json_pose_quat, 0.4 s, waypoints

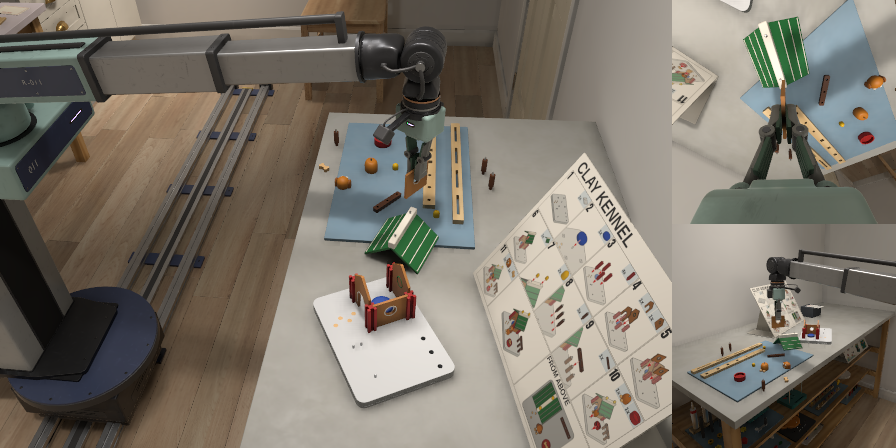R 952 -98 163, 0 0 -100, -79 61 0, 4. Camera 936 -1012 826, -12 74 -66, 99 12 -4
{"arm": {"position": [0.952, -0.098, 0.163], "rotation": [0.001, -0.439, 0.898, 0.000], "gripper": 0.004}}

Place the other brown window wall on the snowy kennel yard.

{"arm": {"position": [0.889, -0.269, 0.150], "rotation": [0.001, -0.245, 0.970, 0.000], "gripper": 0.000}}
